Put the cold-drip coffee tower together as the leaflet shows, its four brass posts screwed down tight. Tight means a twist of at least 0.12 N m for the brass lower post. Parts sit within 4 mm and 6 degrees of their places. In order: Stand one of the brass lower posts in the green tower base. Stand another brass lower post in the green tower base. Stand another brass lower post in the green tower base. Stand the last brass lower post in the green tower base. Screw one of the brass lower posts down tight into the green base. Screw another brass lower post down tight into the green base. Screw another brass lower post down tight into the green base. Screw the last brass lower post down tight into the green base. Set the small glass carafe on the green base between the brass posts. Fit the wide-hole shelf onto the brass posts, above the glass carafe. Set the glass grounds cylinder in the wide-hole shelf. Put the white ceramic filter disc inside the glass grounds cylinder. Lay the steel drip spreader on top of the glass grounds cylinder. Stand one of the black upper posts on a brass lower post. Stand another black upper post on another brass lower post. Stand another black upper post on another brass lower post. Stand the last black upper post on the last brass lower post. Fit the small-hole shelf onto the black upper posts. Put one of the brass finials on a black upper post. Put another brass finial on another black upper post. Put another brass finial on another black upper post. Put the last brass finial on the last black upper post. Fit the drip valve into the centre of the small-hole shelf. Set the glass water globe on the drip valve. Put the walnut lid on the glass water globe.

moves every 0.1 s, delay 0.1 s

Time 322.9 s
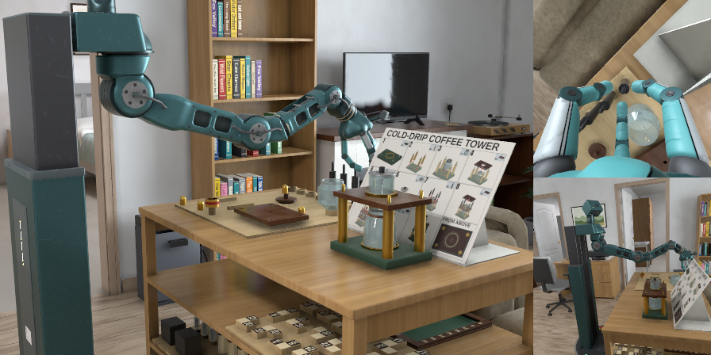C511 R571581720534594502438524425034t500475653i522513653m478513653e487552673

R500527500t500503500i497498500m503498500
R500517500t500509500i492495500m508495500
R500509500t500508500i493496500m507496500
Rt500506498i493496497m507496497
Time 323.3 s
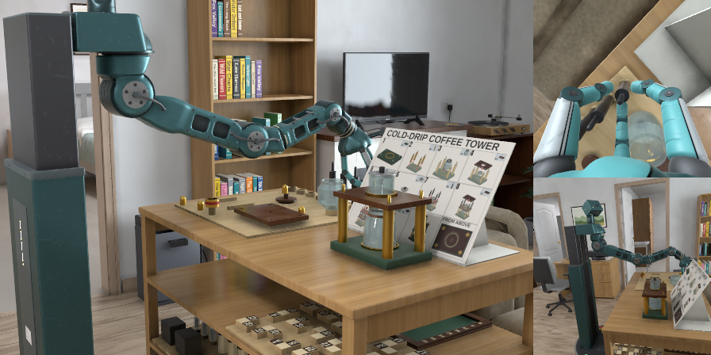C511 R571590720534594502438524425028t500478653i519511653m480511653e486554672

Rt500511495i485492492m515492492
Rt500517491i479488487m521488487
Ri479488487m521488487
Rt500511495i486492492m514492492
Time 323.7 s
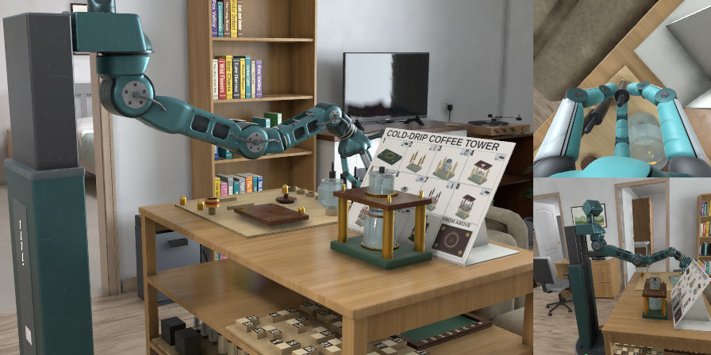C511 R571591720534594502438524425017t500484652i515509652m485509652e485555672

hold
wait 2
R500492500
R500483500
R500467500
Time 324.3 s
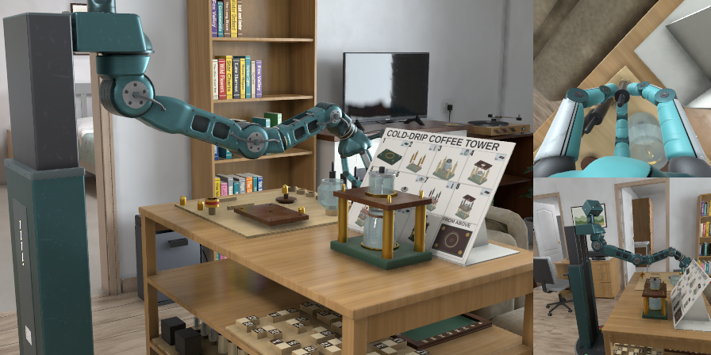C511 R571589720534594502438524425018t500484652i515509652m485509652e486554672

R500454499i485491492m515491492
R500444498t500513493i482490490m517490490
R501440496t500515492i481489488m519489488
R502436493i480488488m520488488
